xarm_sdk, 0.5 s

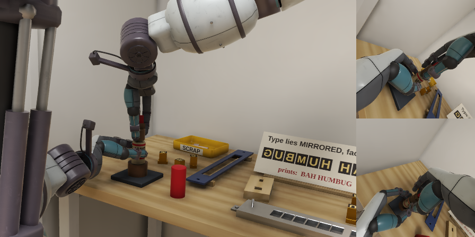R 516 178 132, 0 -1 -100, 94 33 0, 40, tips 21 28 153, 33 88 154, 9 88 155. L 510 181 77, 83 -53 -17, -53 -85 1, 27, tips 21 -33 153, 30 -80 155, 6 -81 155. Base. Camera -330 -309 366, 90 40 -20, 41 -91 5
right.set_servo_cartesian([516.2, 178.1, 131.8, -179.9, 0.9, 109.2])
right.set_gripper_position(285)
right.move_thumb(21.5, 27.9, 153.1)
right.move_index(33.3, 88.5, 154.4)
right.move_middle(9.5, 87.9, 154.7)
left.set_servo_cartesian([509.9, 180.9, 76.9, 178.3, -80.2, -30.5])
left.set_gripper_position(192)
left.move_thumb(21.3, -33.2, 153.1)
left.move_index(30.4, -80.0, 155.3)
left.move_middle(6.2, -81.0, 155.1)
base.move(0.0, 0.0, 0.0)

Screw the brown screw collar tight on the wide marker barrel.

right.set_servo_cartesian([516.3, 177.1, 132.9, -180.0, -0.2, 159.1])
right.set_gripper_position(287)
right.move_thumb(21.6, 28.0, 153.1)
right.move_middle(9.4, 87.8, 154.8)
left.set_servo_cartesian([510.0, 180.4, 76.6, 177.4, -80.4, -29.7])
left.set_gripper_position(86)
left.move_thumb(23.6, -57.9, 146.0)
left.move_index(29.5, -60.6, 148.9)
left.move_middle(6.5, -70.6, 151.4)
base.move(-0.1, 0.0, 0.0)
